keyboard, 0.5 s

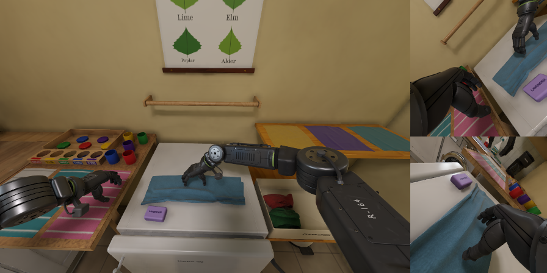R -45 520 383, -3 100 0, -100 -3 -1, 72, tips 12 -3 104, 18 82 105, 3 82 105, -11 82 103, -24 81 89. L -305 402 270, 3 98 18, -17 18 -97, 43, tips 12 -12 105, 18 -67 106, 3 -68 105, -11 -68 102, -23 -70 92. Base. Head 0 34. Camera 663, 0 57 82, 100 0 0

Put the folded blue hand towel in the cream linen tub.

R> f10 s1 x1
